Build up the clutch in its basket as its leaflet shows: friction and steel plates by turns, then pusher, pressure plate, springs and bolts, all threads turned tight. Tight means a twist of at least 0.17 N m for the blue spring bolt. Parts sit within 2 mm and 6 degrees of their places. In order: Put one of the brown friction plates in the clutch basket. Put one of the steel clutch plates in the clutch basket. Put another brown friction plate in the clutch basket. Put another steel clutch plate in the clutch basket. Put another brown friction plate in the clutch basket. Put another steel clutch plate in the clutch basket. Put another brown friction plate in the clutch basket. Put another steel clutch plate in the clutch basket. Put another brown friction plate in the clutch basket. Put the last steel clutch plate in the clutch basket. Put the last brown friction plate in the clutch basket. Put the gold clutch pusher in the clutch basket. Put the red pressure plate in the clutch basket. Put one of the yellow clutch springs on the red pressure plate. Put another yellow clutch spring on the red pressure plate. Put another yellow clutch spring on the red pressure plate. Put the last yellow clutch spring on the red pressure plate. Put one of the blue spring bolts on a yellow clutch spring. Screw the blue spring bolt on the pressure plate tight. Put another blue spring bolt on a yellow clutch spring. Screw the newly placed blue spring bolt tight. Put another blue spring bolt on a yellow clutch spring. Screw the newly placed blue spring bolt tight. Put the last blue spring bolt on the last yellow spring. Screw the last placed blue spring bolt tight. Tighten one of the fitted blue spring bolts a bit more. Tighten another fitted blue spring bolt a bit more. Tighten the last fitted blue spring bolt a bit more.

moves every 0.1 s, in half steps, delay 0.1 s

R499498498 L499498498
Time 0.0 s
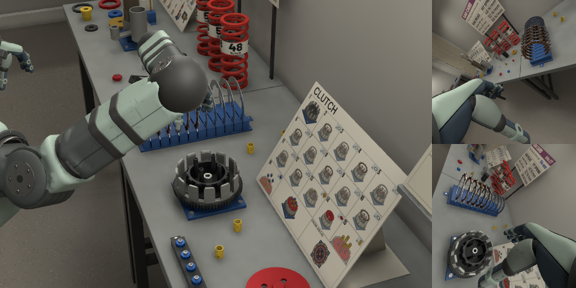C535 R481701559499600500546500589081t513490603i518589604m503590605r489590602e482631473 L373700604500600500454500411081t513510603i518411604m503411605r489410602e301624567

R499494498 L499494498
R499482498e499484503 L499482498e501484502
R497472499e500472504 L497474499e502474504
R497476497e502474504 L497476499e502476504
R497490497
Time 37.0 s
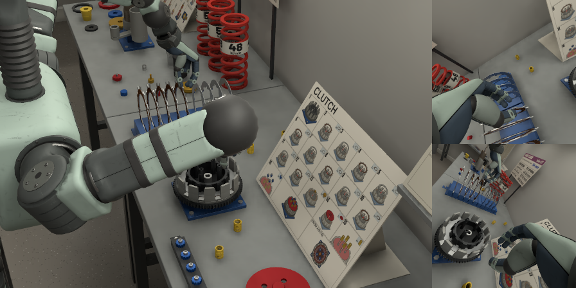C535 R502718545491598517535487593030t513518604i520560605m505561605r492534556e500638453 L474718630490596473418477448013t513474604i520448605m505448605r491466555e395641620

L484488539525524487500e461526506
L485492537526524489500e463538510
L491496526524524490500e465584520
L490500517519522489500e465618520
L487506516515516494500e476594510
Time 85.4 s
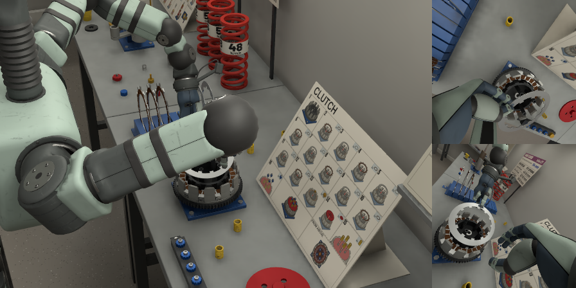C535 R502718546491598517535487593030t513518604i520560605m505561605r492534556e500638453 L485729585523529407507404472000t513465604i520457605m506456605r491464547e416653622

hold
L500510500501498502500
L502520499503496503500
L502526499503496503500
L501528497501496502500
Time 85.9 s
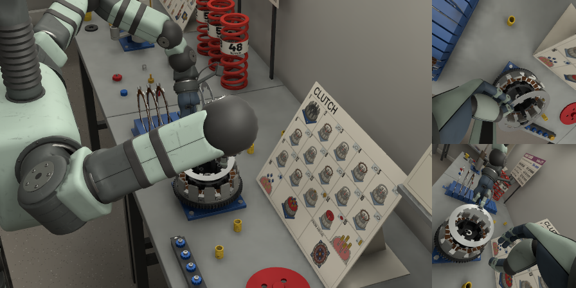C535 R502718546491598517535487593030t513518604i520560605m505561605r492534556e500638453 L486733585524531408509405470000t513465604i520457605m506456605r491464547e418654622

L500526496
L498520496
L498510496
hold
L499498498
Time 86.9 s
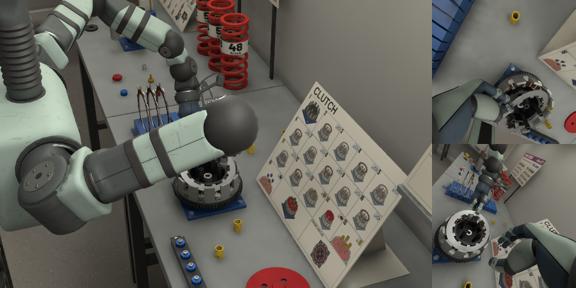C535 R502718546491598517535487593030t513518604i520560605m505561605r492534556e500638453 L486738585525531408511405471000t513465604i519456606m506456605r491464547e419656622

L495496504i500499500m500499500
L495496509t500500499
L496498511t500502499i500497499m500498499
L493498514t500507500i500489500m500494499r500501502
L493496518t500506500i499493499m500494500r500501504
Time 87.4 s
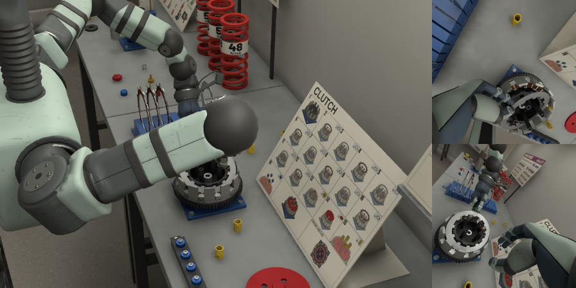C535 R502718545491598517535487593030t513518604i520560605m505561605r492534556e500638453 L486738587525531408510405471001t513467604i521455606m506454605r491464547e419656622

L490492528t500504501i499496500r500501504
L488486533503500501500r500501505
L490482526506506498500r500501504
L490484517510512493500r500500504
L490482517518518490500r500500502
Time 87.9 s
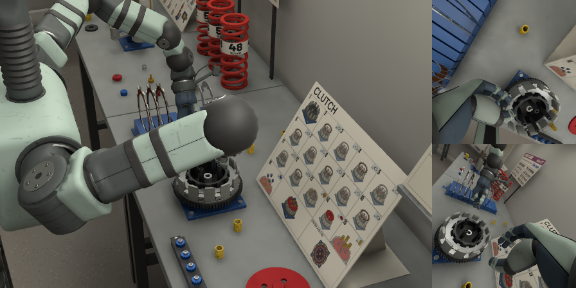C535 R502718546491598517534487593030t513518604i520560605m505561605r492534556e500638453 L483736595524533409509405469013t513473605i520448605m506448605r492466553e416654623

L488476523522524490500
L486474523523526488500
L484476524523526488500
L483476527523524488500
L483476527523524488500e484482498
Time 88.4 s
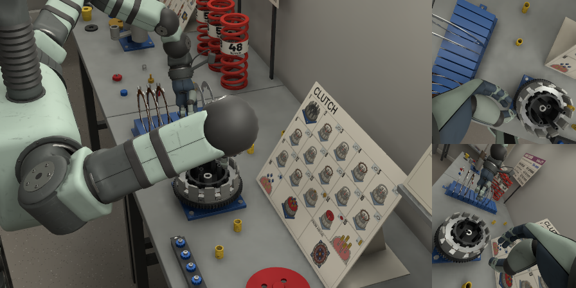C535 R502718545491598517535487593030t513518604i520560605m505561605r492534556e500638453 L480731601509548413491413451013t513473605i520448605m506448605r492466555e414647621

L482478525523526488500
L484480524523526488500
L485482522523526488500
L485482522523526488500
L482482523523526488500
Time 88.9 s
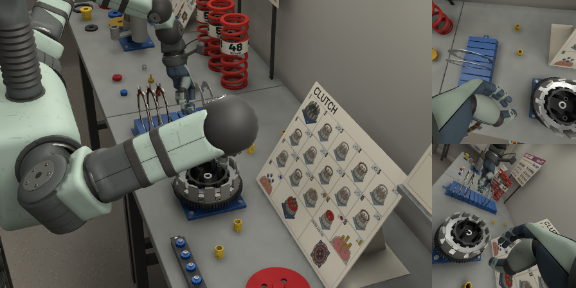C535 R502718546491598517534487593030t513518604i520560605m505561605r492534556e500638453 L475726610495568427465430438013t513473605i520448605m506448605r492466555e407641620

L482482525523524488500
L482482525523524488500
L482482525523526488500
L482484523525526487500
L481484521523526488500
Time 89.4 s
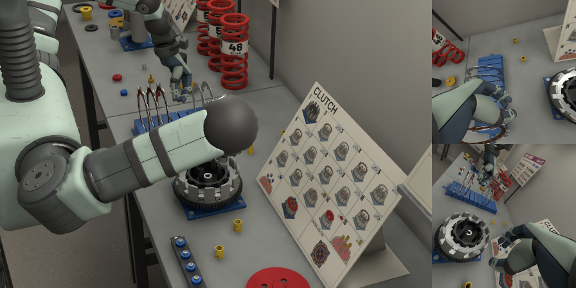C535 R502718546491598517534487593030t513518604i520560605m505561605r492534556e500638453 L470722617489582444444448436013t513473605i520448605m506448605r492466555e400639620

L483484521523524488500
L485486520523524488500
L484490518521524489500e460532509
L486490517521524489500e458588523
L483488521521524489500e457638527
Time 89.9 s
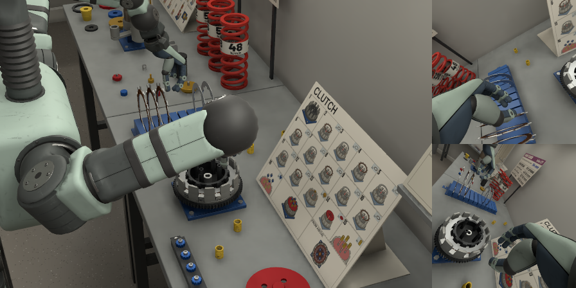C535 R502718545491598517535487593030t513518604i520560605m505561605r492534556e500638453 L466719624489593466424470442013t513473605i520448605m506448605r492466555e389643621

L475488533521526489500
L469492535523526488500
L473494529523526488500e479586492
L479498522522524490500e477554488
L485500515520520491500e482540488
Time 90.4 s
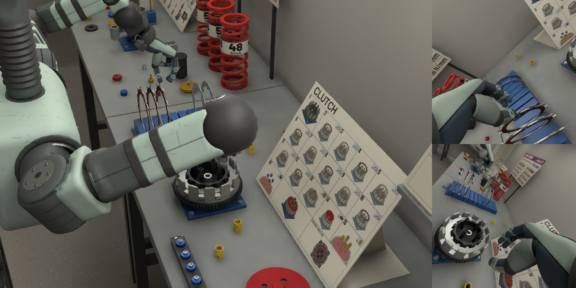C535 R502719546491598517534487593030t513518604i520560605m505561605r492534556e500638453 L461717634496599489409491459013t513473605i520448605m506448605r492466555e379677623

L488508512515514494500e484530489
L490516511507508497500e483514492
L494510507e494508496
Le500502500
hold
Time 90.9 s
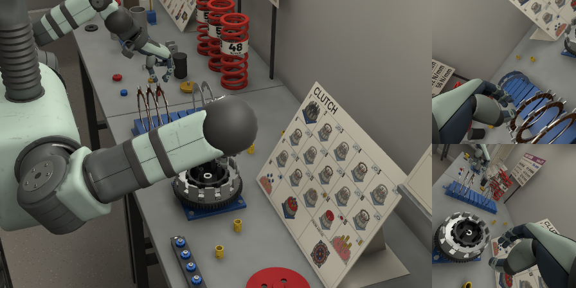C535 R502718546491598517535487593030t513518604i520560605m505561605r492534556e500638453 L458720638500600500405500469013t513473605i520448605m506448605r492466555e374685620

L498498496
L498500496
L499512498
L501528497e492500497
L501534497e488494497
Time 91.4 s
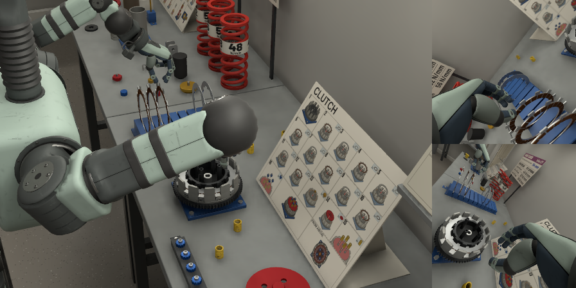C535 R502718545491598517535487593030t513518604i520560605m505561605r492534556e500638453 L458722638500600500405500469013t513473605i520448605m506448605r492466555e373686620

L498534496t500499500i500501500e488492497
L498522496t500495500i500505500m499504500e490496498
L498508496t500495500i500505500
Lt500495500i500506500m500504500
Lt500495500i500506500m500504500
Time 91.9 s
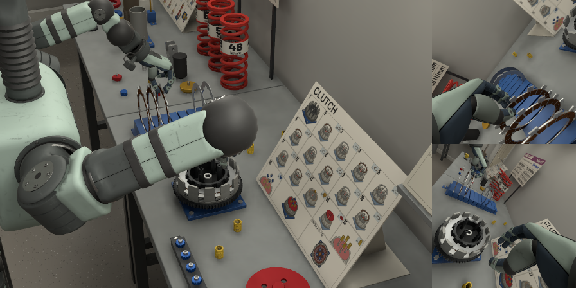C535 R502718545491598517535487593030t513518604i520560605m505561605r492534556e500638453 L458728638500600500405500469005t513469605i520452606m505451605r492466555e371685619

Lt500495500i500506500m500504501
L497498499t500500499i500502499m500505500
Lt500495498i499505498m500501499
Lt502480492i497510496m499506496r500500499
Lt504467483i496514493m499511492r500500497
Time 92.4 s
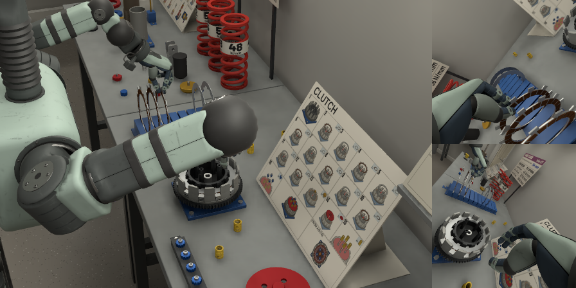C535 R502718545491598517535487593030t513518604i520560605m505561605r492534556e500638453 L458728638500600500405500469000t513469605i520457606m505456605r492466555e371685619

Lt506462478i495516492m499514492
Li495517491m500513492
Lt505465479i494518491r500500498
Lr500500498
L498486496m499514491r500500498
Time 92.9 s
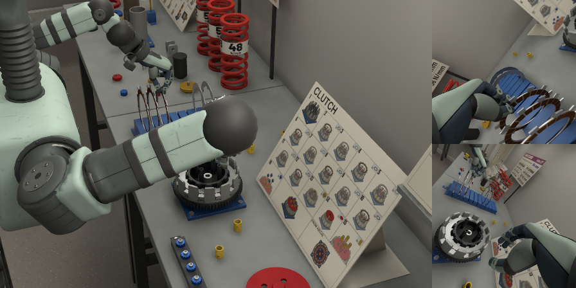C535 R502718546491598517535487593030t513518604i520560605m505561605r492534556e500638453 L458728638500600500405500469000t513466604i521457606m504456604r492466552e371685619

L498468496e505476507
L501452497i494519490r500500498e508468509
L500446496e506470508
L504444483e510470509
L509448466r500499498e513466510
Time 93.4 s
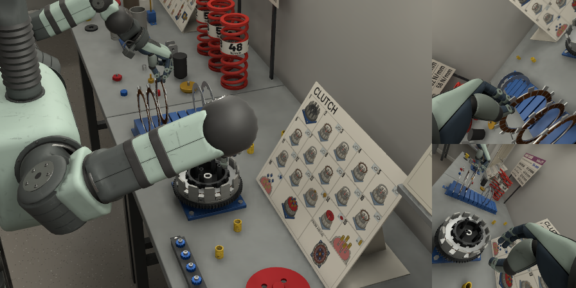C535 R502719545491598517535487593030t513518604i520560605m505561605r492534556e500638453 L458718638500600500405500469000t513466605i520457606m506456604r492466549e372680621

L517446445
L523446427
L525442417
L522444414r500499500
L514454426496498502500
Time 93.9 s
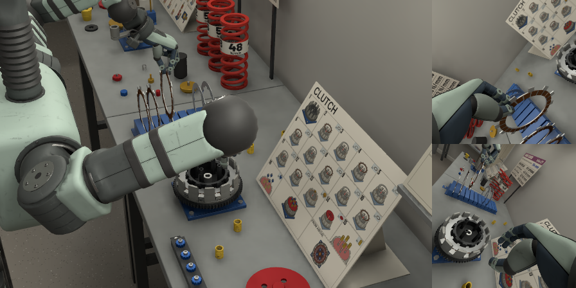C535 R502718545491598517535487593030t513518604i520560605m505561605r492534556e500638453 L464704620500600501405500469000t513466605i520457606m506456604r492465547e379668624

L507468440491494504500
L499480452484488509500e524444496
L491488460480482513500e517444493
L494498461478478514500
L499514461477478517500
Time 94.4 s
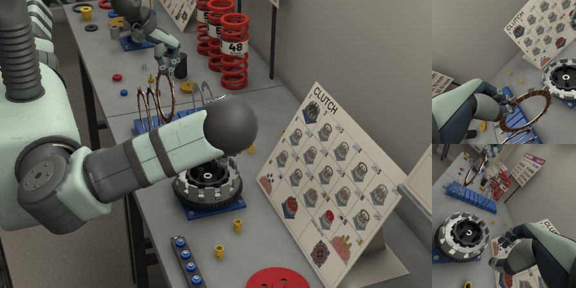C535 R502719546491598517535487593030t513518604i520560605m505561605r492534556e500638453 L465698606493599487410488459000t513466605i520457606m506456604r492464547e387653624

L504518470477478517500
L508518479477478517500
L510518483476478515500
L510520483476478515500
L512524482476478515500e529476492
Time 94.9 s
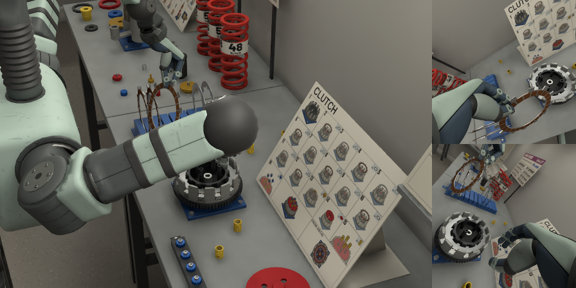C535 R502718546491598517535487593030t513518604i520560605m505561605r492534556e500638453 L467703598483591462424464447000t513466605i520457606m506456604r492464547e394646622

L515526480478478514500
L518526481478478514500
L518528481477478517500
L521530482477478517500
L521532484476478515500
